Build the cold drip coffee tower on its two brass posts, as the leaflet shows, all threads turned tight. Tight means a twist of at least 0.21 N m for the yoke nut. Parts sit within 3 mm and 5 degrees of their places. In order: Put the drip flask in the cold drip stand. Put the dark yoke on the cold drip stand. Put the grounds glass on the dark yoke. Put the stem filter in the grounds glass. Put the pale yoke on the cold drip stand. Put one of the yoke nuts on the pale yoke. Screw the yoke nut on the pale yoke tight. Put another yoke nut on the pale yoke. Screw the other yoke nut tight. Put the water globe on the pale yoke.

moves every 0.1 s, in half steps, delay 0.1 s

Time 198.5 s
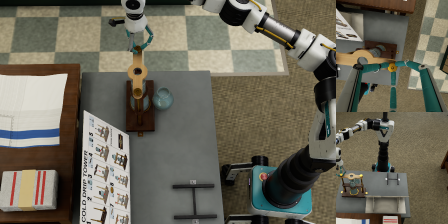C564 R478824481500600500540500592022t500484698i517507698m488513699e566769486

R504496501500542500500t501523492i461487482m531477484
R504496501500542500500t501523492i460489482m530475484
R504496501500542500500
R504496501502542500500t501523492i459491482m529473484
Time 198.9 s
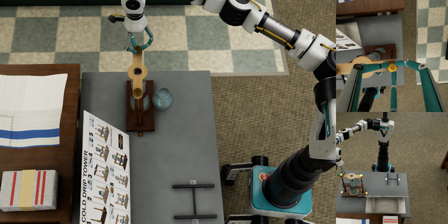C564 R477824481500600499559500581022t500484698i517506698m488514699e566769486

R504496501502542500500
R504496499502542500500t501523491i459492482m528472483
R504496499500538500500
R504496499500530500500t501524491i459492482m528471483
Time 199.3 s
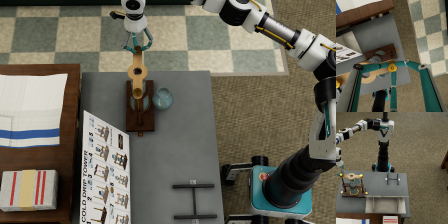C564 R477824481500600500575500567022t500484698i516507698m488514699e566769486

R504496499500524500500t501524491m527470483
R504496499500518500500t501524492i458493482m527469483
R504496499500516500500t501524492
R504496499500516500500t501524491m527468483
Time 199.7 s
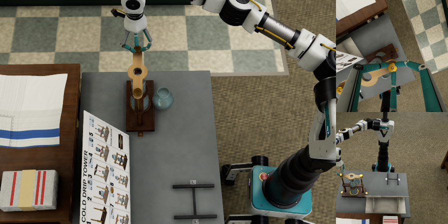C564 R477824482500600500581500558022t500483698i515509698m487512699e566769486

R504496499502516500500t501525491i460491482m527469483
R505496497502516500500t501525491m527469483
R505496497502516500500t501525491m527468483
R505498497500496500500t501525491
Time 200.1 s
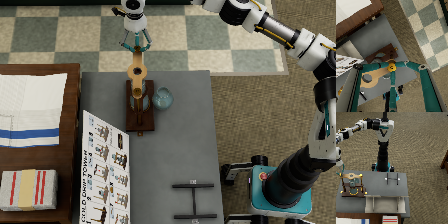C564 R478824482500600500585500552022t500483698i515509698m487512699e566769487

Rt501525491m526468483
Rt501525491
Rt501525491
Rt501525491m528470483
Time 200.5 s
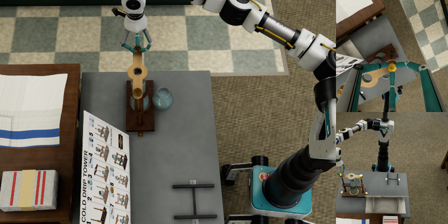C564 R478824482500600500583500556022t500483698i514510698m485509699e566769487

R503496497t501513496i480494493m515485493
Rt500499500i500500501m501500500
Ri501500500m499501500
Rt500499500i501501500m499500500
Rt500499500i500502499m498500500
Rt500498500i501502500m498500500
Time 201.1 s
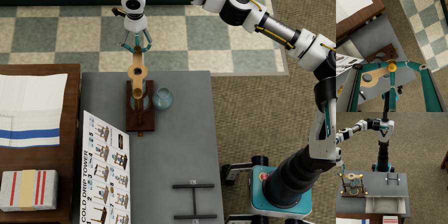C564 R478824482500600500583500555028t500480699i517511698m483511699e566769486

Rt500493500i505503500m493503500
hold
Rt500496501i504501501m496502500
Ri502500501m499500500
hold
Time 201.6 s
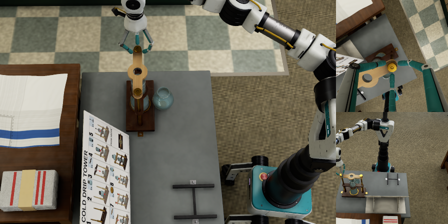C564 R478824482500600500583500555041t500473700i524514700m477514699e566769486

Ri501500500
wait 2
R507480495
R514464493t500497500i502501500m498501500
R536454479501502506500t500492500i507504500m493504500
R559456466501504513500t500487500i511507500m488506500
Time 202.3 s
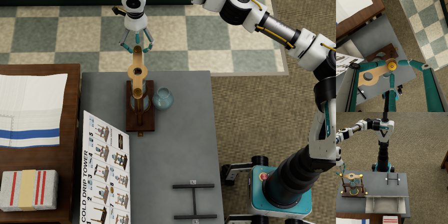C564 R479820481500600500584500555049t500469700i526515700m474515699e567767488

R584478456502506519500t500484500i514508500m486508500
R600500451502506525500t500484500i515508500m485508500
R607526447502508529500t500484500i515508500m485509500
R610548443503508533500t500484500i515509500m485509500
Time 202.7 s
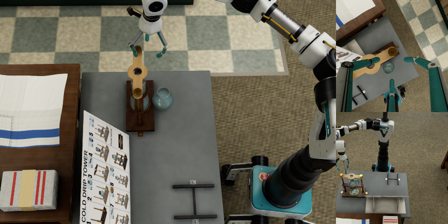C564 R491819474487599502585510552092t500447700i545526700m455526700e580771505

R606572442501510539500
R597598444502512544500
R588618448499512547500
R579630451499510547500
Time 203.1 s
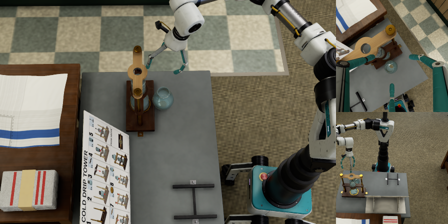C564 R505832467465593506583528547114t500437700i555532700m445532700e596779519

R573636451499510547500
R568638454497508547500
R562636455498508545500e554554523
R553630459497506538500
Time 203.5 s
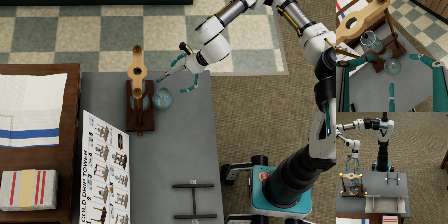C564 R513853461443581509576549543114t500437700i555532700m445532700e608789525

R541612464497504530500
R524586475497502522500
R512558484
hold
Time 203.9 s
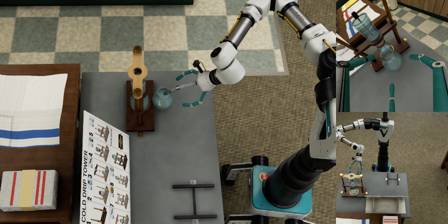C564 R517867457432573509570559541114t500437700i555532700m445532700e610794526

hold
hold
hold
hold
hold
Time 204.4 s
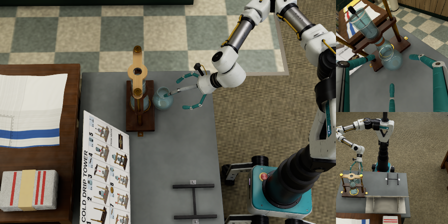C564 R517870456431572509569560541114t500437700i555532700m445532700e610797525

R500498498
R500498500
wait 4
R494508499
R484518498502502500500
R467536501
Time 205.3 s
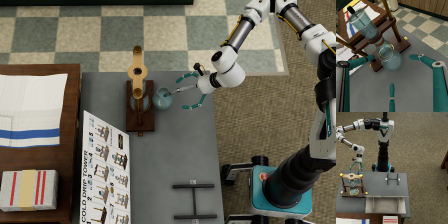C564 R516871456431572509569560541114t500437700i555532700m445532700e609797525

R454548502
R450554503501500502500
R454550504e477520484
R465540502
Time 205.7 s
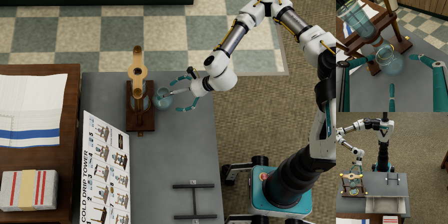C564 R509879457431572510569560541114t500437700i555532700m445532700e605801522

R473526502
R485514501
hold
hold
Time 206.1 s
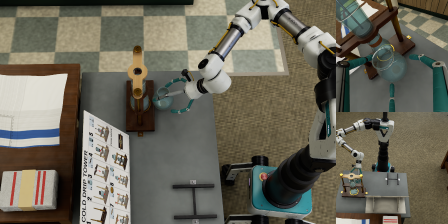C564 R506883458431572510568560541114t500437700i555532700m445532700e603802521

R500498498t500502500i498499500m502499500
Rt500508500i493496500m507496500
Rt500511500i490494500m510494500
Rt500511500i490494500m510494500
Rt500511500i490494500m510494500
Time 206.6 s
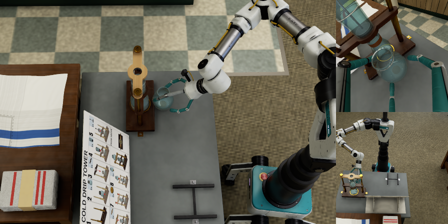C564 R505883458431571510568561541095t500447700i547527700m453527700e603802521

Rt500505499
Rt500514498i483490498m518489498
Rt500523496i471484494m529483494
Rt500524496i470483493m531482493
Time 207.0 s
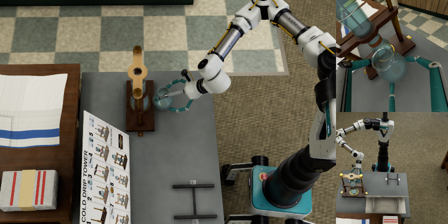C564 R506883458431572510568560541086t500451699i543525700m457525699e603802521

Ri470483494
Rm531481494
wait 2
R502482500
R502460502
R504422511
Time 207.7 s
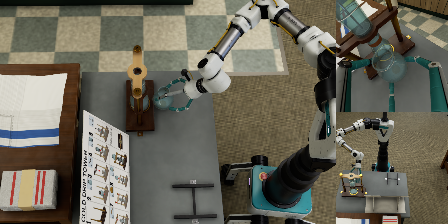C564 R506882458431572510569560541085t500452699i542525699m457526699e603802521

R504388517
R508366527e537440525
R509356531e543436526
R509352531
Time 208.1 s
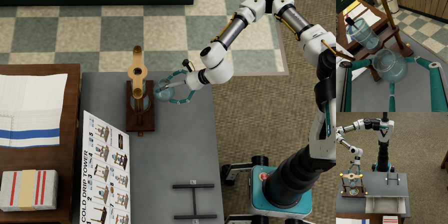C564 R506864462431571510568560541085t500452698i542526699m457526699e608794525

R506350528
R499348522
R494348517
R487348511
